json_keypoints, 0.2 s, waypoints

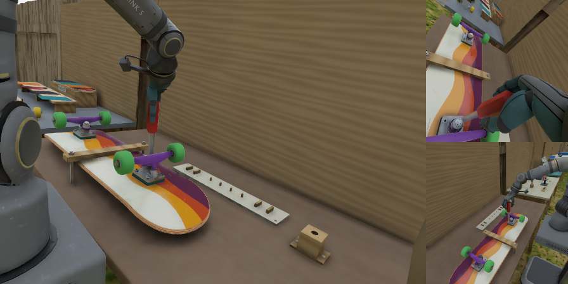R 407 155 236, -2 -1 -100, 58 82 -2, 38, tips 13 14 104, 17 65 105, 3 65 105. Base. Camera 33 -398 377, 72 64 -28, 68 -72 14
{"arm": {"points": [409.3, 156.6, 355.9, 390.4, 131.3, 236.4, 424.0, 179.1, 235.3], "thumb": [12.6, 13.8, 104.1], "index": [17.4, 65.0, 104.9], "middle": [3.2, 64.7, 104.8]}, "base": [0.0, 0.0, 0.000]}

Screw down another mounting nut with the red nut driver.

{"arm": {"points": [407.6, 155.8, 355.2, 406.9, 125.9, 235.3, 407.5, 184.5, 235.1], "thumb": [12.8, 13.0, 104.1], "index": [17.3, 65.1, 104.8], "middle": [3.2, 64.8, 104.7]}, "base": [0.0, 0.2, 0.000]}
